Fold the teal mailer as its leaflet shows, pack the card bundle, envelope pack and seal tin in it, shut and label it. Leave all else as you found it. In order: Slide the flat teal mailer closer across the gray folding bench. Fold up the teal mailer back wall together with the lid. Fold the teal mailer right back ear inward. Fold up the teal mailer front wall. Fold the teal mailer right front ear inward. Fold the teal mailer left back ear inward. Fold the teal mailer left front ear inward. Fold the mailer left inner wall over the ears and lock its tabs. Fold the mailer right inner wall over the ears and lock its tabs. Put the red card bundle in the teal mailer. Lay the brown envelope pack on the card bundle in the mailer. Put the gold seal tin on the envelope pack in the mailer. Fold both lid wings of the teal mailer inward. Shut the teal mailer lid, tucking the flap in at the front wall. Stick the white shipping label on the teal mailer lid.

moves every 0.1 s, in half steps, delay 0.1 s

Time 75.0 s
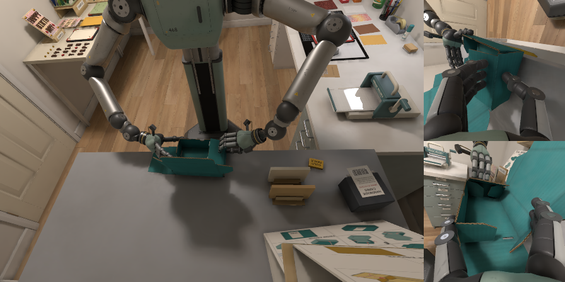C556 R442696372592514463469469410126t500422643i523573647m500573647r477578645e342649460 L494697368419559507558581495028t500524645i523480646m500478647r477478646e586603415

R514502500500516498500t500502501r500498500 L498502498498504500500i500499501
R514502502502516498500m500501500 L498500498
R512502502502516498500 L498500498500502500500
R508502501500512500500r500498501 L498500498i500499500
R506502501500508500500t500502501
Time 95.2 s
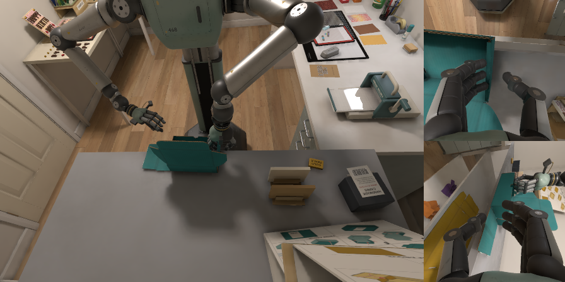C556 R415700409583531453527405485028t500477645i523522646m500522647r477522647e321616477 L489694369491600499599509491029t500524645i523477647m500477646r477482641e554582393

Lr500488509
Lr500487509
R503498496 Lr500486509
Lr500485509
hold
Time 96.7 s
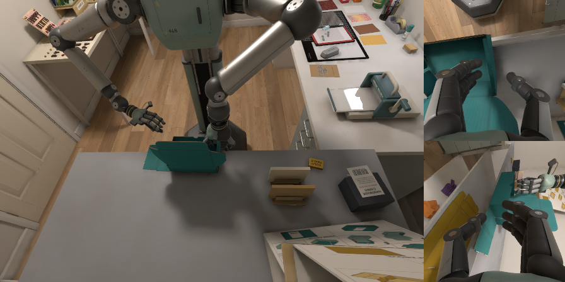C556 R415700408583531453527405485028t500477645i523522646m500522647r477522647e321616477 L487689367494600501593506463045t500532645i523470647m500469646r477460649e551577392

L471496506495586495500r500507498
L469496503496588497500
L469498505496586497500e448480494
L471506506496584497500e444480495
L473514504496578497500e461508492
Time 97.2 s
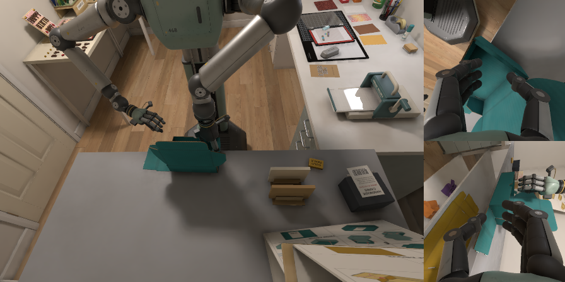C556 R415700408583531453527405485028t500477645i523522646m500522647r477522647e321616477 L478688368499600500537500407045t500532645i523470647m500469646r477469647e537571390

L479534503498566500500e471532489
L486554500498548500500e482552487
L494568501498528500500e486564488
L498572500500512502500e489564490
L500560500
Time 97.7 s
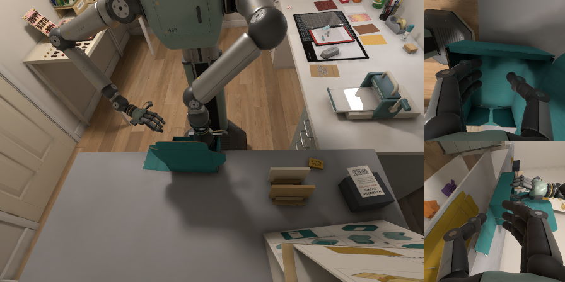C556 R415700408583531453527405485028t500477645i523522646m500522647r477522647e321616477 L473701368500600499491499400045t500532645i523470647m500469646r477469647e529580388

L500546502e492544497
L502532502e502540498
L502520502e509532497
hold
L502520500i500499501m500500501
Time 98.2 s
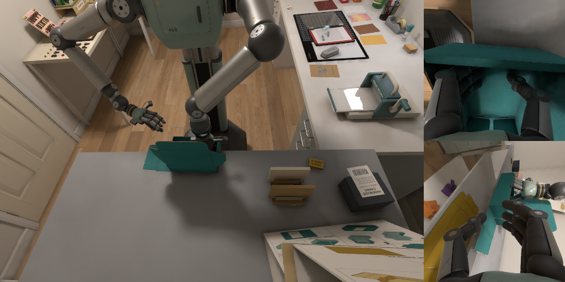C556 R415700409583531453527405485028t500477645i523522646m500522647r477522647e321616477 L473708368500600499490499400045t500532644i523470646m500470646r477469646e529589387

R502500498 Lm500499501
Lt500497500i500501501m500501501r500502501
R502502500 Lt500495499i500503500m500503500r500503500
R502516498500500498500 L504522503
R503534496499502496500 L504524503
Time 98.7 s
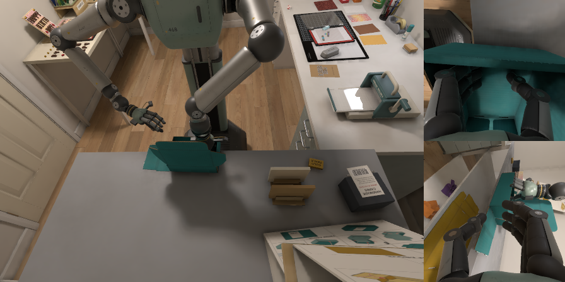C556 R415701409583530453527405485028t500477645i523522646m500522647r477522647e322616477 L473708368500600499490499400045t500531644i523470646m500469646r477469646e529590387

R503562492495502493500e521556483 L502526502t500496500
R502584490494502489500
R500594488492502485500 L502528502
R498592490492502485500
R500570490494500489500
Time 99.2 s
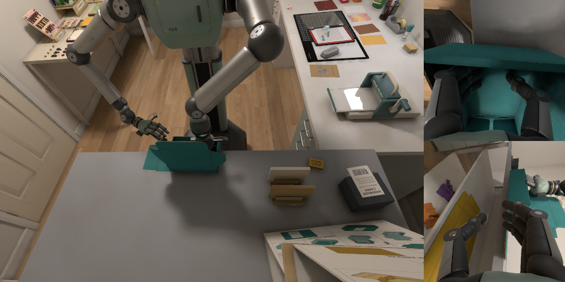C556 R415720407585519450516402490028t500477645i523522646m500522647r477522647e329634473 L473708368500600499490499400044t500531644i523470645m500469646r477469646e529590387

R500544488495500495500
R499522478 Li500502501m500502501
R501504466500502500500
R503492452
R502484448
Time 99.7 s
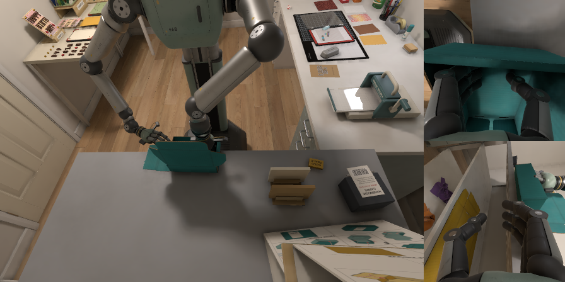C556 R415728400585513450512401493028t500477645i523522646m500522647r477522647e338646471 L473708368500600499490499400044t500531644i523470646m500469646r477469646e529590387

R500470458500496502500
R498454473500494500500
R494438485502488500500
R493430495502480502500 Lt500498500
R494428497501470504500
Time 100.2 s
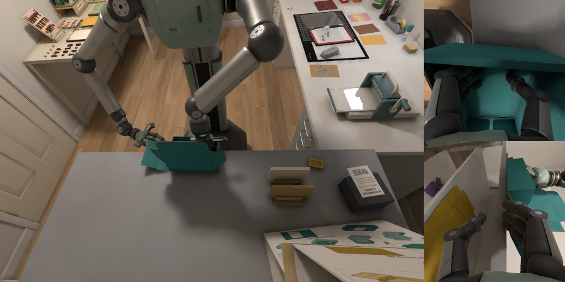C556 R414717392589514456513401494026t500477645i523522646m500520646r477522647e334641466 L473708368500600499490499400044t500530644i523469646m500469646r477469646e529590387

R501428496501460506500e475434454 Lr500502500
R507428493503456509500m500503501
R511428492504456513500
R518434487503462517500m500504501
R526440478501468520500
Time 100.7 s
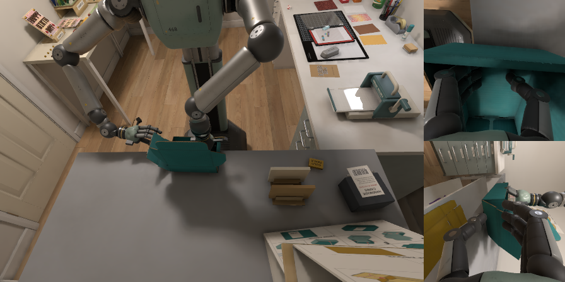C556 R415698392597522489522403498027t500476645i523522646m500521647r477521647e328624456 L473708368500600499490499400044t500530644i523470646m500469646r477469646e529590387

R534454465501478522500
R542462454500486524500m500501500r500502500
R550472451502496529500m500499500
R558482454501506533500m500501500r500506501
R554498462501512533500r500507502
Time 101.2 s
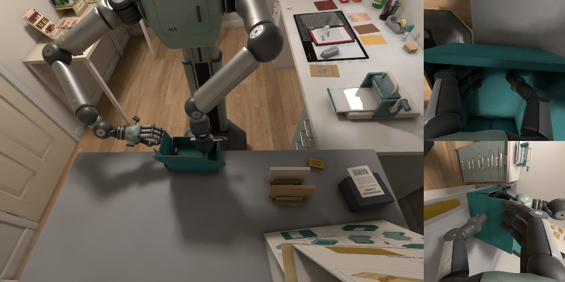C556 R424689382590544501544410501026t500476645i523522646m500520646r477517645e330615443 L473708368500600499490499400044t500530644i523470646m500469646r477469646e529590387

R545514470499516530500r500507502
R527530482499514518500i500500501m500504502r500508503
R520542491501510508500r500508503e512512486
R511544496501506506500
R507540495502502510500r500501500
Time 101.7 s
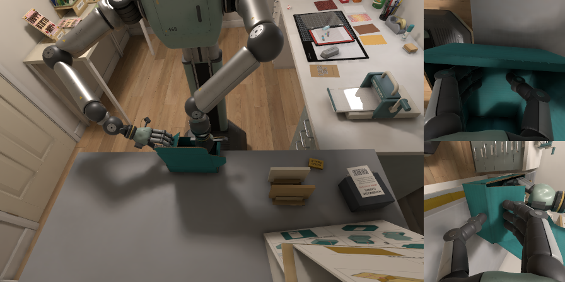C556 R431694377580559492559419495030t500476645i523524647m500525647r477526647e333615437 L473708368500600499491499400044t500531644i523470646m500469646r477469645e529590387

R507532497503500523500r500497499
R508524499504502537500i500495499m500497499r500496499
R510518502505502549500r500496499
R512514502505500557500i500495499m500496499r500496499
R514512502507500562500i500495499r500496499
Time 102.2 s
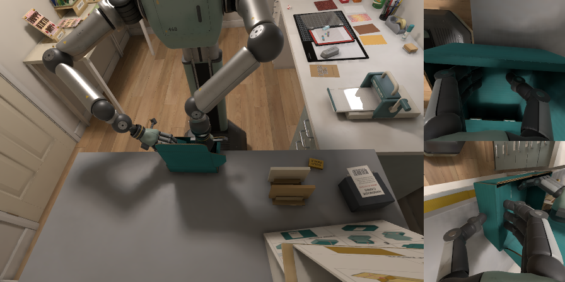C556 R432700376559580494580440493030t500476645i523524647m500524647r477524647e338613430 L473708368500600499491499400044t500531644i523470646m500469646r477469645e528590387

R516512502509502562500m500497499e590470403
R516512502507502562500m500497499e611468400
R514512502507500562500r500497500e630470405
R514514502505500557500i500497500m500498500e640464416
R512516502504500551500i500498500e644460431
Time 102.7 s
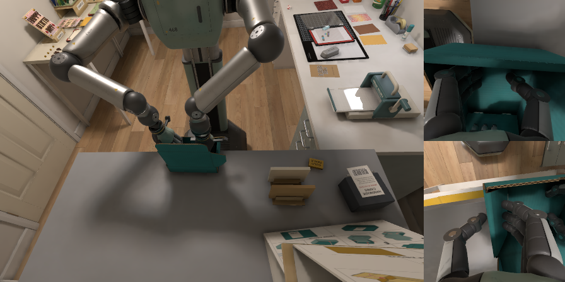C556 R435702377509600499599491491027t500476645i523521646m500521646r477521646e362605406 L473708368500600499490499400044t500530644i523470646m500469646r477469646e528590387

R506516501504500539500e616468455
R500514500503502523500r500500501e570484478
R498510502500502510500i500500501r500501501
Ri500501501m500501501
Rr500501500
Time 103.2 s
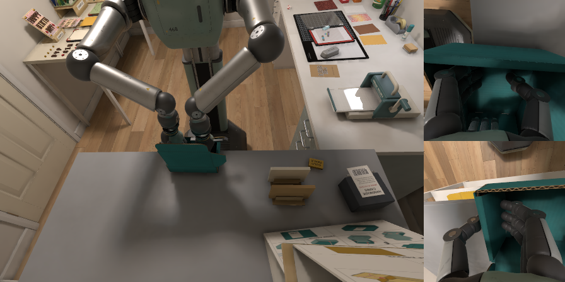C556 R435704377484599501598516490027t500476645i523520646m500520646r477521647e386598396 L473708368500600499491499400044t500530644i523470646m500469646r477469646e528590387

R500504500i500502500r500501500
Rt500501500i500499500m500498500r500499500
Rt500504500i500499500m500494500r500499500
R498504502i500499500m500499500e507490497
R496504501t500504500e507484497
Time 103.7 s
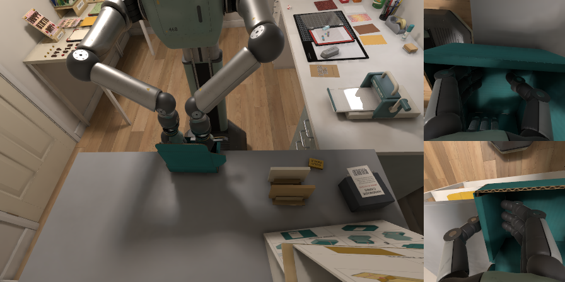C556 R435704377485599501598515490025t500477645i523520647m500520647r477521647e386598396 L473708368500600499490499400044t500530644i523470646m500469646r477469646e528590387

R494504501500500498500t500504499i500497499m500496499r500497499e498488500
Rt500513495i500492498m500491497r500492498
R494504501500500498500t500521491i500487496m500485495r500487496
R492504501t500521490i500486495m500484494r500486495
Rt500521490i500486495m500484495r500486495
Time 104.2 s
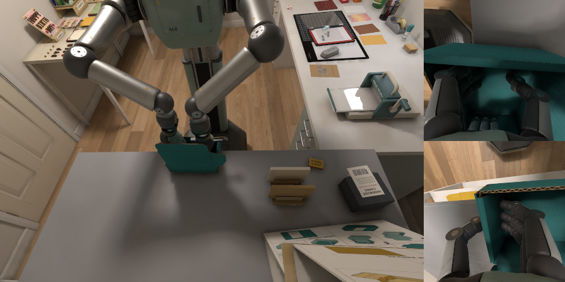C556 R435705377486599501599514490019t500482644i523518646m500519646r477519646e385595396 L473708368500600499490499400044t500530644i523470646m500469646r477469646e528590387

hold
Rt500519491i500488496
Rt500518492i500490497r500490497
Rt500516493i500492498m500490497r500492498
Rm500491497r500492498 L502524502
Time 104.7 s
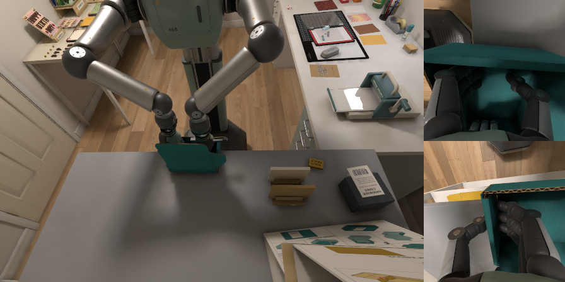C556 R433705377486599501598514490005t500488641i523511644m500511645r477511644e384595396 L473708368500600499490499400044t500530644i523470646m500469646r477469646e528590387

Rt500516493 L502512502
Ri500492497m500490496r500492497 L504492503
Rt500517492r500492497 L504458501t500497500r500502500
R502500502r500491497 L502422500500502500500t500503501i500499500m500499500r500499501
L501414504
R501504504 L501428504i500498500
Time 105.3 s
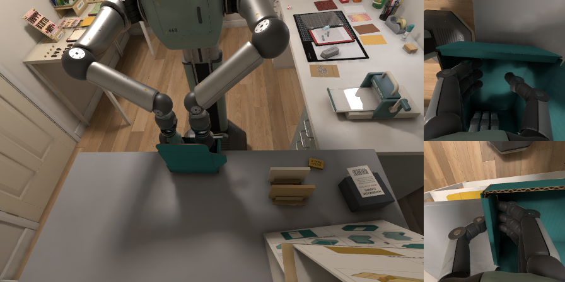C556 R434705376486599501599514490005t500488642i523510645m500511645r477511645e384595396 L474700368500600500490500401040t500529644i523471646m500471646r477471646e531584387

R502510502501500504500 L502454500
R502516502501500506500 L500478500
R499524504501502508500 L500492500
R499530504501502508500
R499532504 L500502500
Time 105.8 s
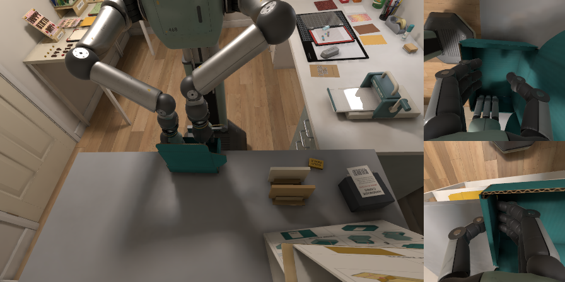C556 R434706377482598501598518490004t500488642i523510644m500510645r477510645e388596395 L474688368500600500490500401045t500532645i523470646m500469646r477469647e534577388

R497532506501500504500t500519491i500493498
hold
R495528505
hold
hold
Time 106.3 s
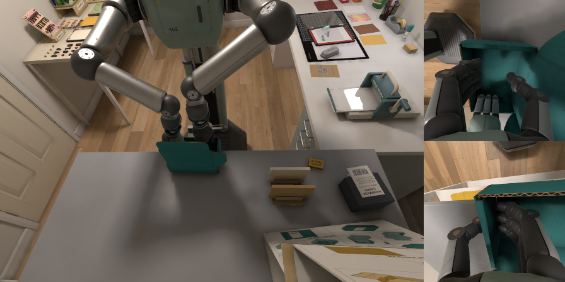C556 R434707377479598501597521489004t500487642i523508643m500508643r477509643e390597395 L474689368500600500490500401045t500532645i523470646m500469646r477469647e533577388

R497522506 L508494499502492502500t500504500i500496500m500496500r500496500
R497518504 L520490499501482506500t500508500i500493500m500493500r500493500
R500512502 L539482498502466510500t500511500i500490500m500490500r500490500e567494514
R502506500 L553476500502454514500t500512500i500488500m500488500r500489500e591494524
R502504490 L562472502503446519500t500513500i500487500m500488500r500488500e606504533
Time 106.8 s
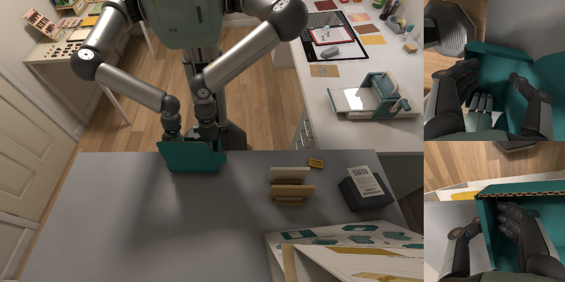C556 R434706377479598501597521490004t500486642i523508643m500508644r477509644e391597395 L480686368494600500509501400059t500539645i523463646m500462646r477462647e542576390

R501504478500498500500 L565470500503442519500t500513500i500487500m500488500r500488500e609506541
R499504467500496500500 L557474501503448517500t500513500i500488500m500488500r500487500e593506543
R496504459500496500500 L546478501502458514500t500513500i500488500m500488500r500488500
R493504454500496500500 L528486502501472508500t500512500i500488500m500488500r500488500
R493504456500496500500 L516492502501484504500t500514500i500488500m500488500r500488500
